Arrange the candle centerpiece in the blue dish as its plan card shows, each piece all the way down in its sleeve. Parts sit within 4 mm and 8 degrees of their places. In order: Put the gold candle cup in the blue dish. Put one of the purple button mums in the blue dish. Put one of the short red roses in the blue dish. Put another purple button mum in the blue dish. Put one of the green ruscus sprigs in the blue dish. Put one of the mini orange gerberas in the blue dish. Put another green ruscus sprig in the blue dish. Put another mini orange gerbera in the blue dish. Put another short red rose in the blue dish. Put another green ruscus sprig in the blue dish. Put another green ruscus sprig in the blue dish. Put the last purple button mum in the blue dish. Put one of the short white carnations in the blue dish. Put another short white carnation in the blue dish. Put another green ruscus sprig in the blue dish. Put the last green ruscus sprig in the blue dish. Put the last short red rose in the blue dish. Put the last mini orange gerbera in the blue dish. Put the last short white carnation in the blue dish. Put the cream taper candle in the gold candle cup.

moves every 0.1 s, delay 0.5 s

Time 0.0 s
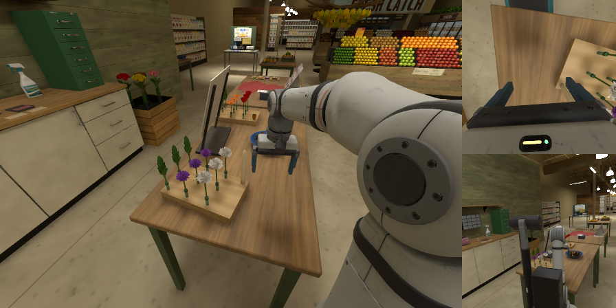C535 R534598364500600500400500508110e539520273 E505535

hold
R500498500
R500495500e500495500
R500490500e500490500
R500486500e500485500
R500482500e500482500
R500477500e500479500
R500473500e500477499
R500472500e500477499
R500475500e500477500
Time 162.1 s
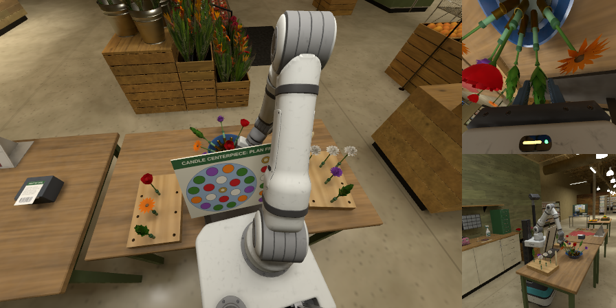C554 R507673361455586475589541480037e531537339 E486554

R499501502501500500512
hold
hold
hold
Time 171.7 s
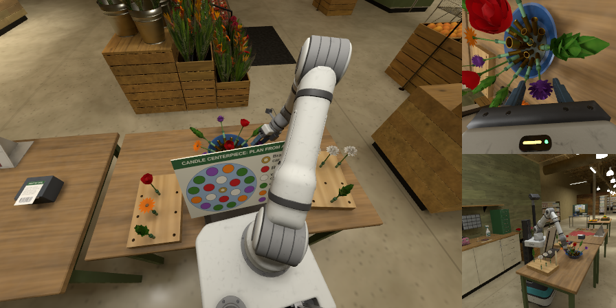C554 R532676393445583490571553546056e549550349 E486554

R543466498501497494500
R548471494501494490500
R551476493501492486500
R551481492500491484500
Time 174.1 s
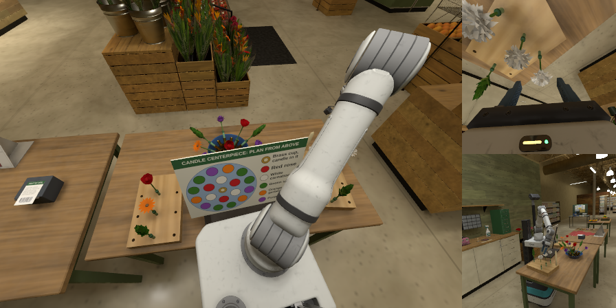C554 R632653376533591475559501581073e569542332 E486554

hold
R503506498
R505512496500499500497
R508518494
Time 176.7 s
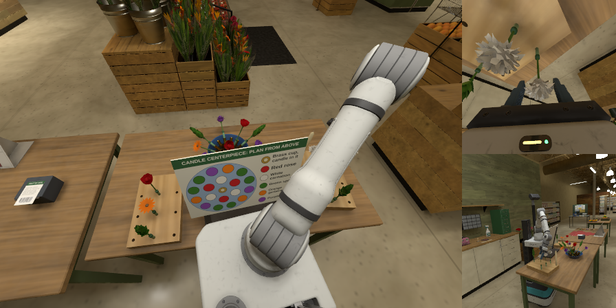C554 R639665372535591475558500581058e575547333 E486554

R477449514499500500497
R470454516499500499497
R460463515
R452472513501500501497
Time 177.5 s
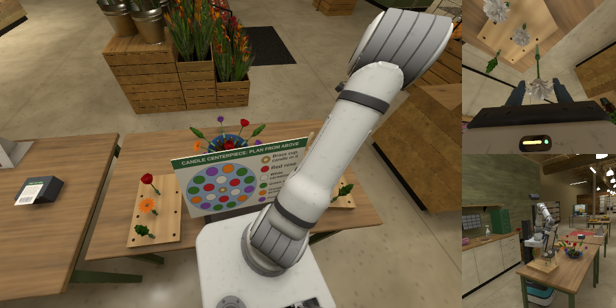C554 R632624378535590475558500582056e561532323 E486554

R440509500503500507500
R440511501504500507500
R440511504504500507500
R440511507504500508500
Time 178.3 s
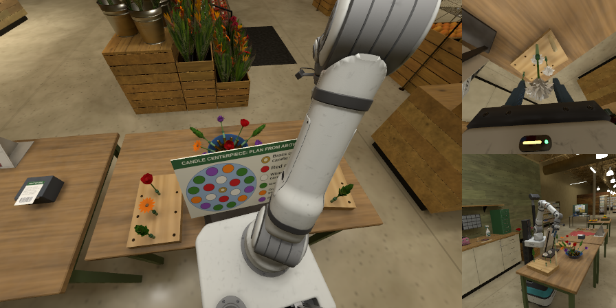C554 R588617383527594480558501582056e542522314 E486554

R445523508504501507500
R447529503503501506500
R451535499502500504500
R455538497501500503497
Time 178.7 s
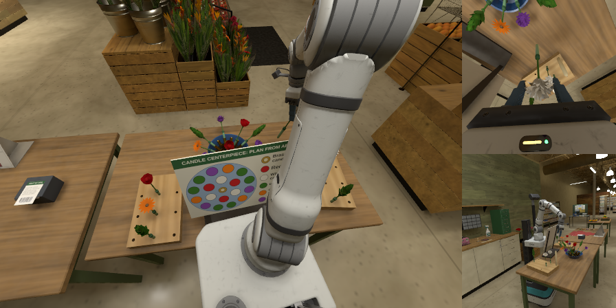C554 R561621386516598486558503582056e535521314 E486554

R460540497
R466539498
R476532500
R487523502
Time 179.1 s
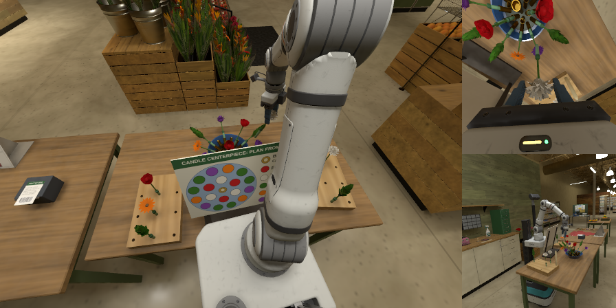C554 R539630390507599490558504582056e530522317 E486554

R495513502
R498506501
hold
R500500500
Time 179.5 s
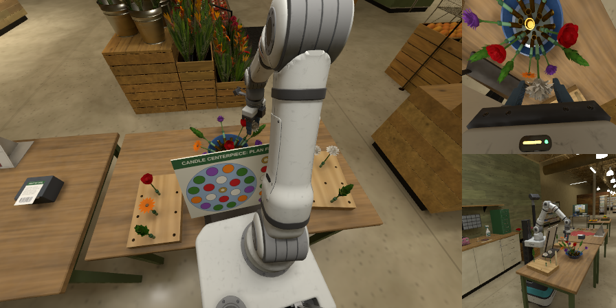C554 R524643389505599491558504582056e524526324 E486554

hold
hold
hold
R499503500
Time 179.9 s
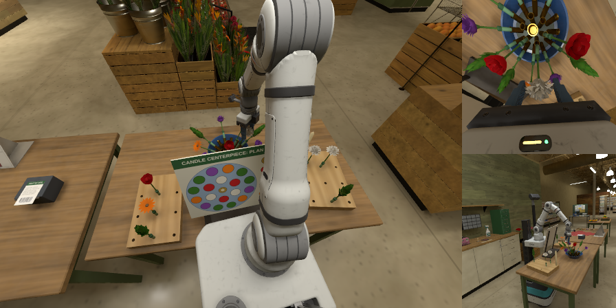C554 R519652389505599491558505582056e522528328 E486554

R498506501
R497510502
R496512502
R495517502
R493520503
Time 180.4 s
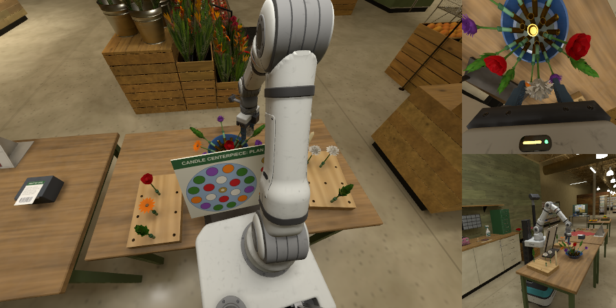C554 R519652389505599491558504582056e522528328 E486554

R494519503
R495514503
R498507501
hold
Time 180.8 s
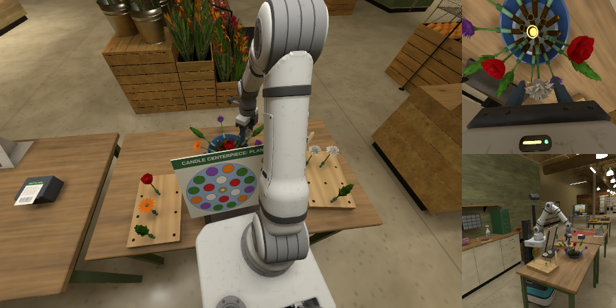C554 R518656390505599491558505582056e522530331 E486554

hold
R500500500500500500513
hold
hold
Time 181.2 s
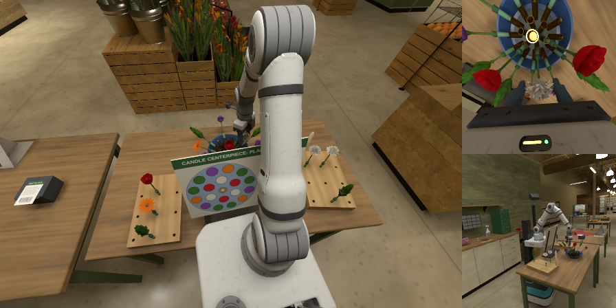C554 R516663391505599491558505582056e520534335 E486554

hold
hold
hold
R500495500
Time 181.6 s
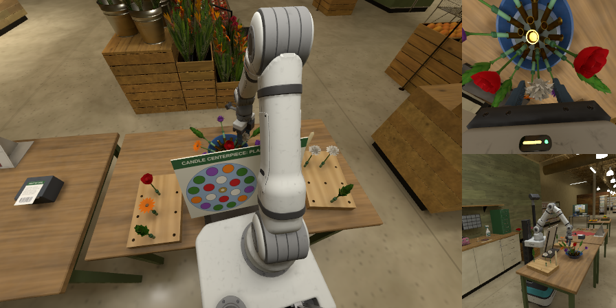C554 R515663391505599491558504582056e520534336 E486554

R500486501
R499475502
R500467502
R508468500
R524476497500499499500
R541487493500497498504
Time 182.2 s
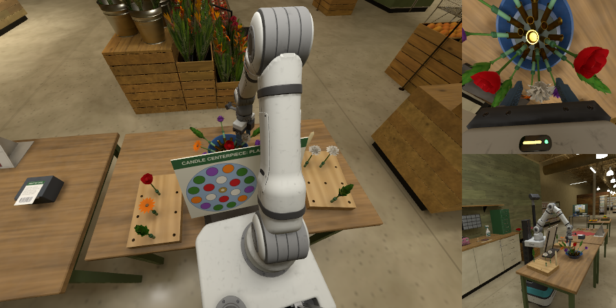C554 R515663391505599491558504582069e520534336 E486554

R552494490499495497500
R558498487499494496500
R560500487499494495500
R560501487499493495500
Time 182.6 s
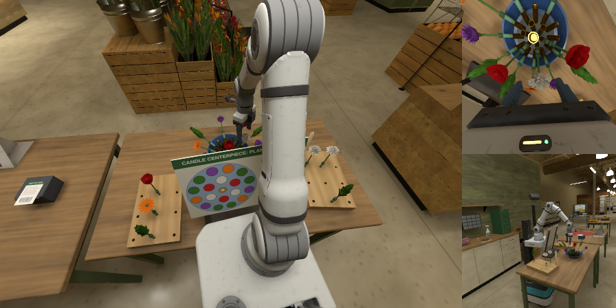C554 R516651392505600491558504582069e521529329 E486554

R560502487499493495500
R560502487499493495500
R560503487499493494500
R559503487499493494500
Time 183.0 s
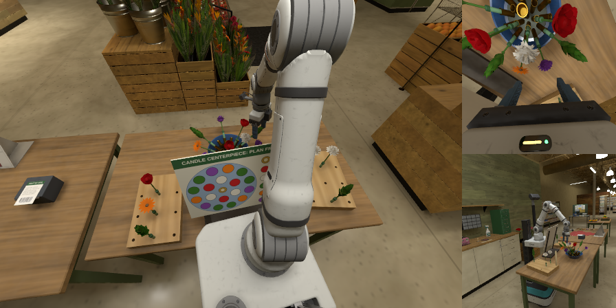C554 R535648388509599491553503585073e529526325 E486554

R559505487498493495500
R558507487498494496500
R555510489499496497500
R543513491
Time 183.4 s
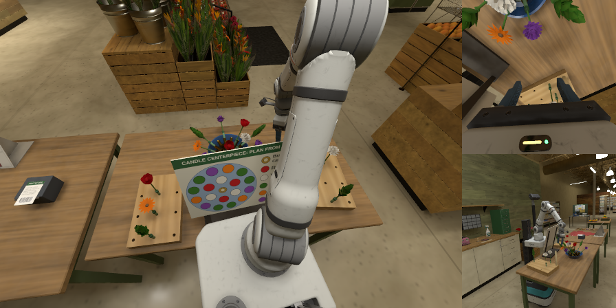C554 R559649383515598491545501589073e537526323 E486554

R526515494
R512513497500500499500
R504508500
R501504500
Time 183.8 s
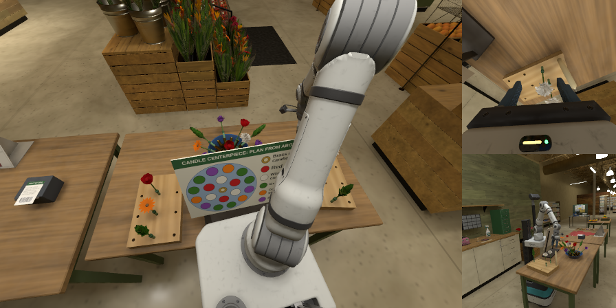C554 R582650378522597491537501593073e546527322 E486554

hold
hold
hold
R502506499
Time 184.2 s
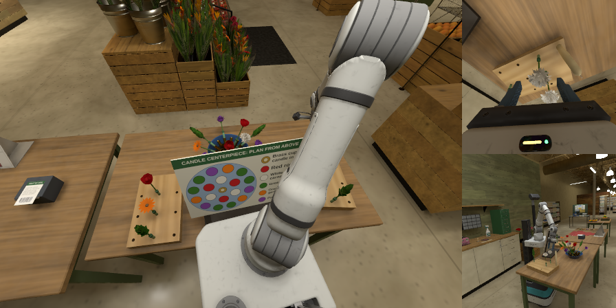C554 R595656375523597491535500594073e553530324 E486554

R504513499500500500497
R506520498
R506522498
R505519498500500500497
R503513498
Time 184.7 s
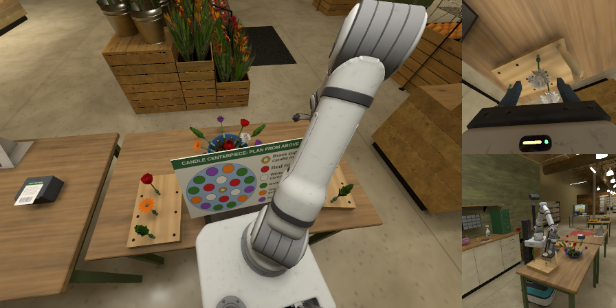C554 R595657375524597491535500594073e553530325 E486554

R502506499500500500497
hold
R500500500500500500497
hold
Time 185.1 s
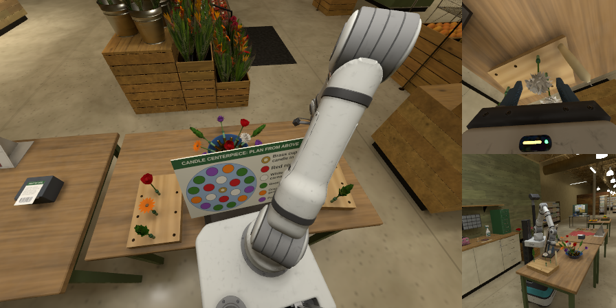C554 R597662374524597491535500594070e556533329 E486554

R500500500500500500497
R500495500
R500486500500500500497
R500475500500500499497
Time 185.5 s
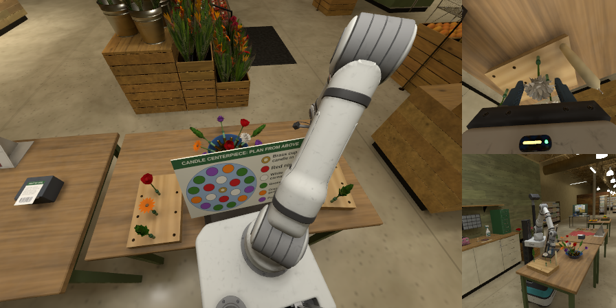C554 R598667374524597491535500594064e558535331 E486554

R499467501500500500497
R492462505500499500497
R482460512501498500497
R471461519501497499497
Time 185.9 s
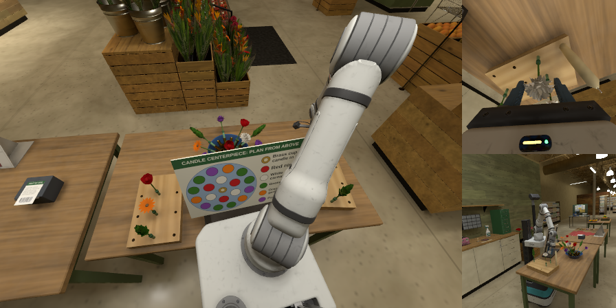C554 R598666374524597491535500594061e557535330 E486554

R465462522501495499497
R462464522501492499497
R460466522501489498497
R458467521502488498497
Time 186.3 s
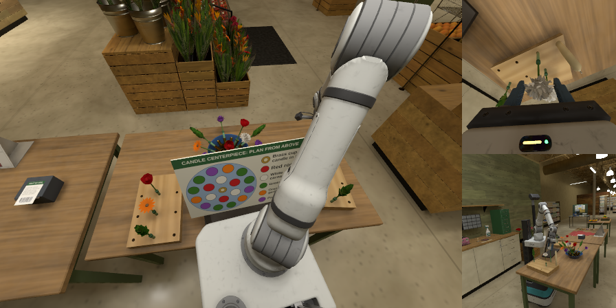C554 R596653375524597491535500594059e553530324 E486554

R456469521502486498497
R455471520502486497500
R454473519501485496497
R452474517501486496500
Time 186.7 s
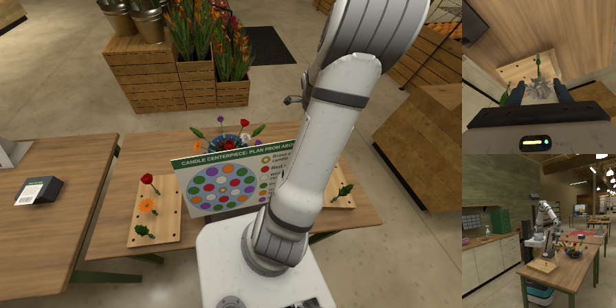C554 R582638384527596495526498596059e544524318 E486554

R450477515501486496500
R449480513501486496497
R447483511501485496500
R446488507501486495500
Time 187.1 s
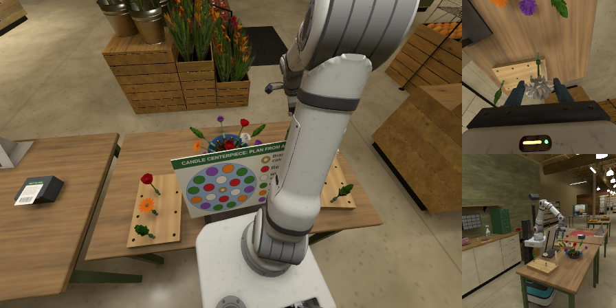C554 R567627391530595502510495599059e535521313 E486554

R444492503501486495500
R444496500501486495500
R444501497500486495500
R445506494500487494500
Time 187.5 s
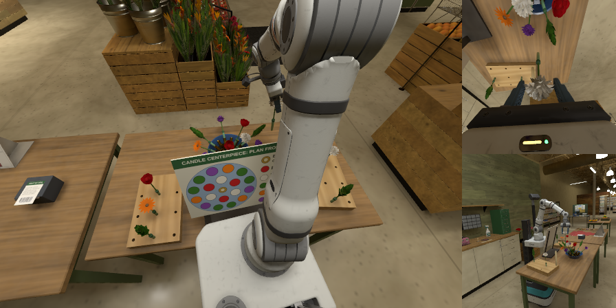C554 R544616398536593511487494599059e527519310 E486554

R445511492500487493500
R447515490500487493500
R449519489500487494500
R452524488500488494500
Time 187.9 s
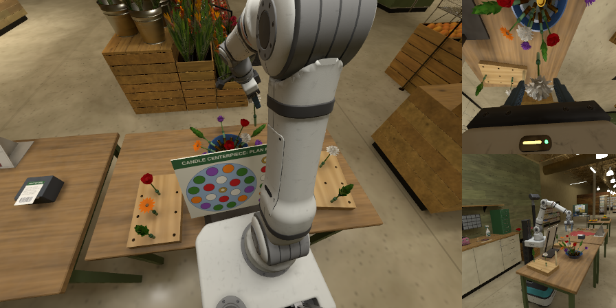C554 R525613399539590518470494595059e520519308 E486554

R454529487500490494500
R459535487499492495500
R464541487499494497500
R473545490500496498500
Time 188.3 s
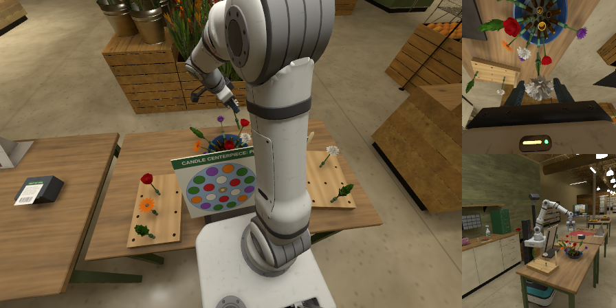C554 R500618396544586527451498587059e512520308 E486554

R483547494500497499500
R493542498
R500531501
R503518502
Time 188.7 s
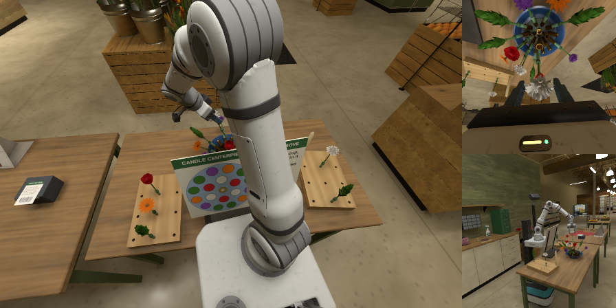C554 R482630391547582532440503580059e500524312 E486554

R503509501
hold
hold
hold
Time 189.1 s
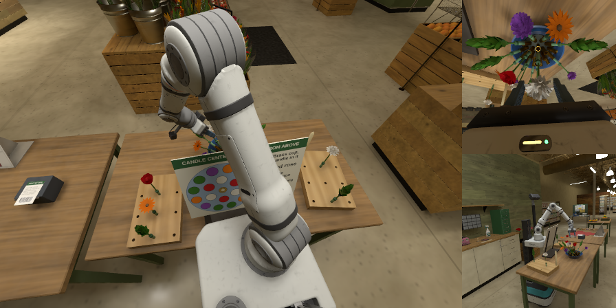C554 R476648389547581534437504578059e490532319 E486554

R500500500
hold
R500501500
R501503500
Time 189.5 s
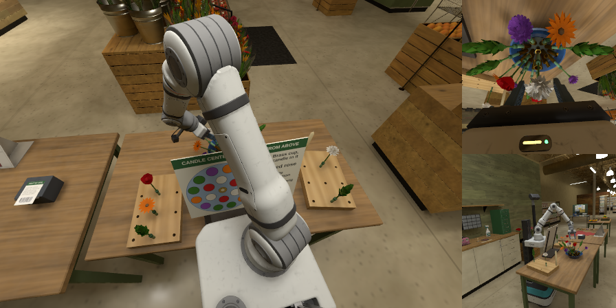C554 R477652389547582534437504577059e488534322 E486554

R502507501
R503512502
R505517503
R507521504
R506519504
R504514503
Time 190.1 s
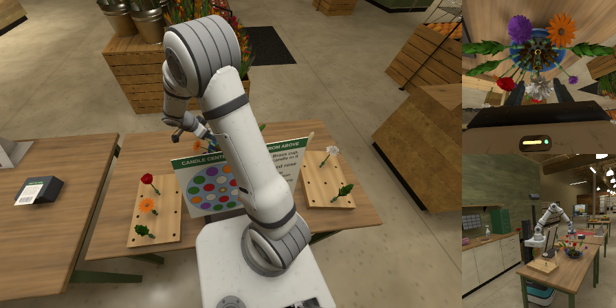C554 R477652389547582534437504577059e488534322 E486554

R502506501
R501502500
hold
hold
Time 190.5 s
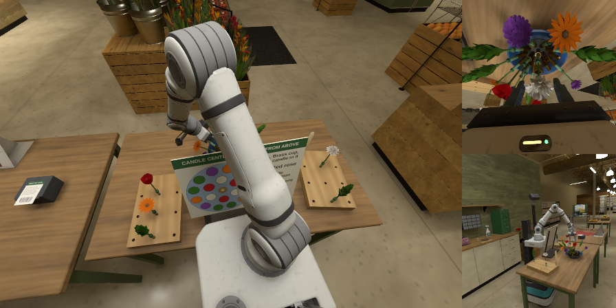C554 R479660391547582534437504578059e487537326 E486554

R500500500500500500511
hold
hold
hold
hold
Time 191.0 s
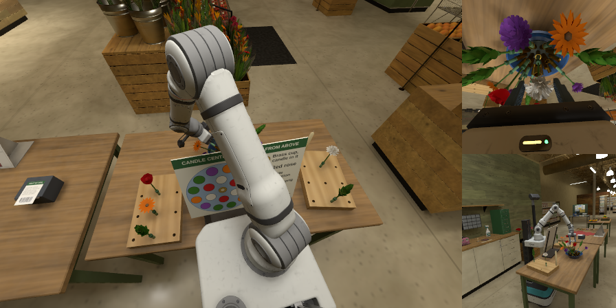C554 R480662391547582534437504578059e486539328 E486554

hold
R498496498
R494488495
R488479491
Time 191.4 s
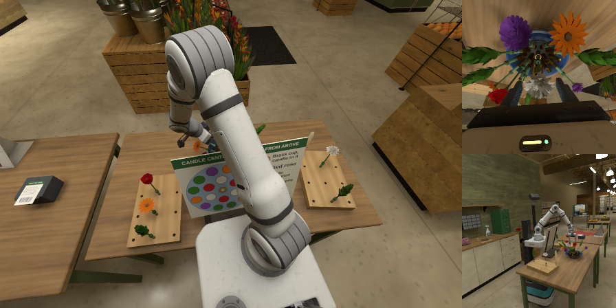C554 R480662391547582534437504578070e486539328 E486554

R482473486
R475475479500500500497
R467481469499499501500
R462489460499498501500
R460493455499497502497
R461497453498497502497
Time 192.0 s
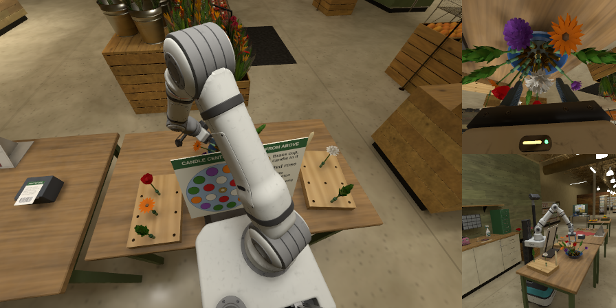C554 R478658389547582534437504578070e486537325 E486554

R462498453497496503497
R463499452497496503497
R464499450497495503497
R466499449498495503497
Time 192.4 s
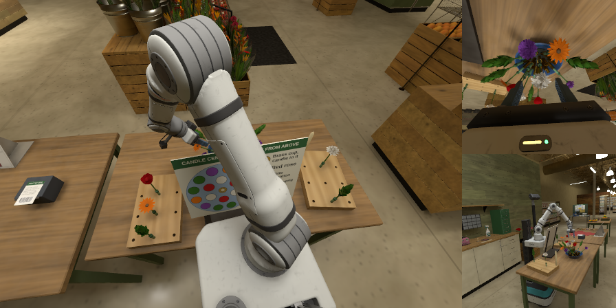C554 R465650378545582534436504577067e484533315 E486554

R468500448498495503497
R470500447497496503497
R471500447497495503496
R473500446498495503500
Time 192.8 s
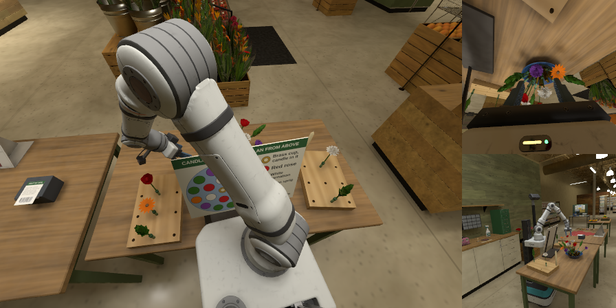C554 R452649362542584534432503573061e479531305 E486554

R475500444498495503500
R477500443498495503500
R479501444498495503500
R480502443498496503500
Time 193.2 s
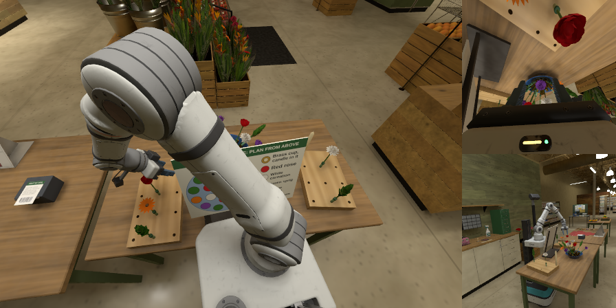C554 R437649339535587535427503568055e476530295 E486554

R481503442498497502500
R483505445498498502500
R487509450499499501500
R491512463
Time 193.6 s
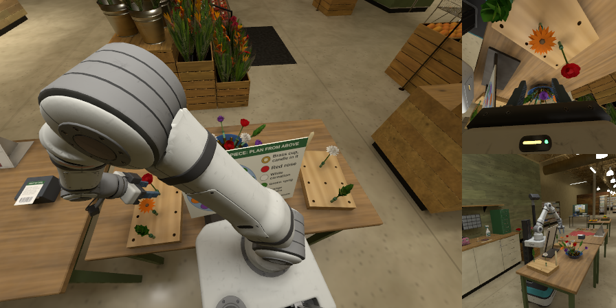C554 R427649317530589535422501562052e473530284 E486554

R496514481
R500512496
R502507502
R501503502
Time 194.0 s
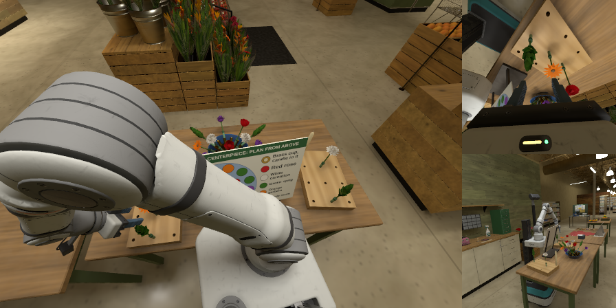C554 R419650294525590535419500559052e470531274 E486554

hold
hold
hold
hold
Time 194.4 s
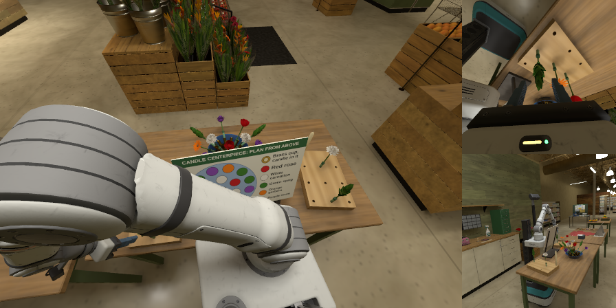C554 R417655284525590535419500558052e467534269 E486554

R501502500
R502506502
R504515505
R506523509500500500497
R507528511
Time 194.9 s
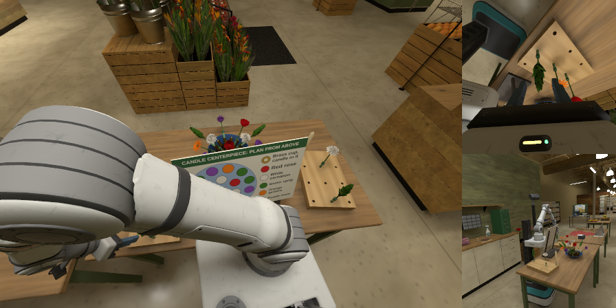C554 R417656285525591534419500559052e466534269 E486554

R507528511500500500497
R507522508500500500497
R504515505500500500497
R502507503500499500497
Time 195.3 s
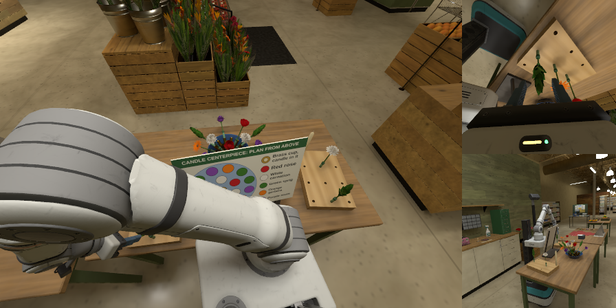C554 R418659286525591534419500558052e465535270 E486554

R501502501500500500497
R500499500500500500497
R500499500500500500497
R500500500500500500497
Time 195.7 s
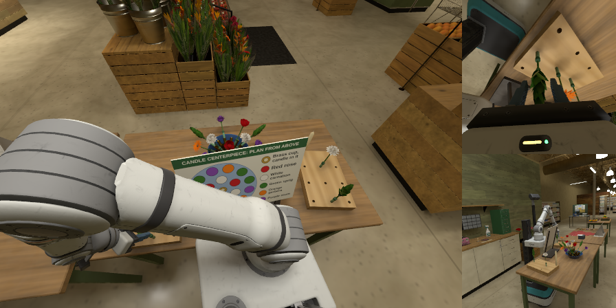C554 R421669290525591534419500559045e460540271 E486554

R500495500
R500486500500500500497
R500473500500500500497
R501460501500500500497
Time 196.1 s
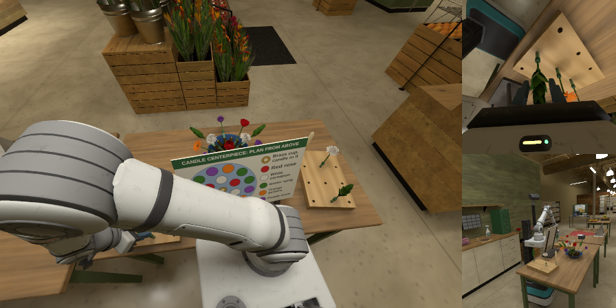C554 R421671290525591534419500558040e459540272 E486554

R503450505500500500497
R506446512500500500497
R510448521500500500497
R514452528499500500497
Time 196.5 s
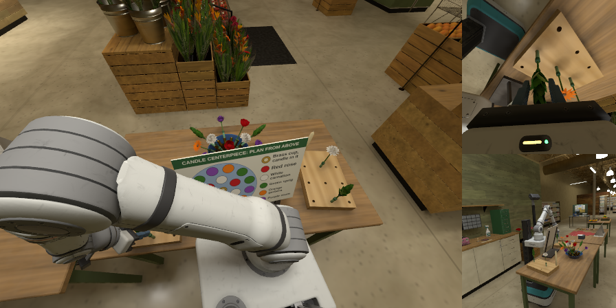C554 R421667290525591534419500558038e460539272 E486554

R517457534499499500497
R518461538499499501500
R519466542498498502497
R521470544497498503500
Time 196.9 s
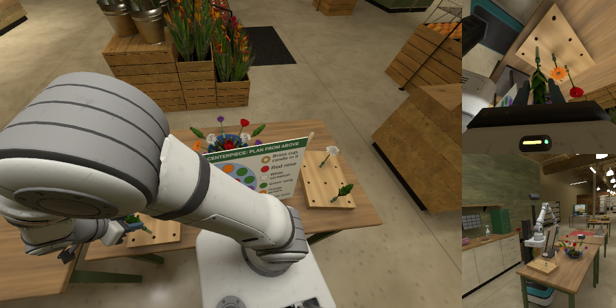C554 R423648293524591534419500558037e472530273 E486554

R522473546497497503500
R522476547496496504497
R521479548496496505500
R522482549496496505500
